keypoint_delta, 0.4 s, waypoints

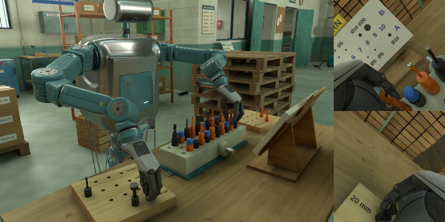R -54 389 589, 0 100 0, 52 0 -85, 18, tips 16 30 124, 24 62 125, 6 63 125. L 244 321 971, 1 100 -1, -72 1 69, 9, tips 15 -35 124, 24 -59 125, 5 -58 124. Base. Camera 1238, -1 28 96, 100 2 0

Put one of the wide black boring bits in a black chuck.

R501501499509500485491500515t501520494i498490497m500491497 L501506499504501497492501509t503474489i497514494m501512494 B500500500
